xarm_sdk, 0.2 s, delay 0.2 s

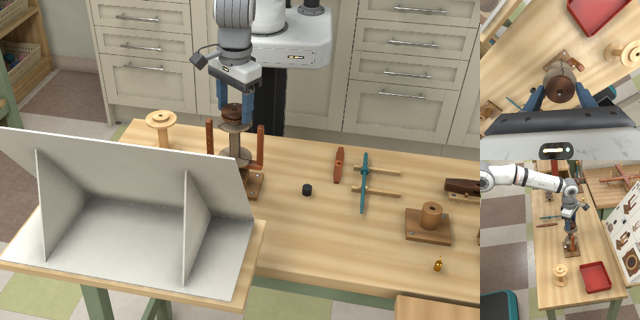R 700 0 206, 0 -1 -100, -63 -77 0, 63. Camera 1668 135 830, -79 -10 -61, -12 99 0
arm.set_servo_cartesian([699.7, 0.3, 206.4, 179.7, -0.5, -39.3])
arm.set_gripper_position(485)

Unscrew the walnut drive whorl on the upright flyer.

arm.set_servo_cartesian([699.7, 0.3, 206.5, 180.3, 0.0, -90.1])
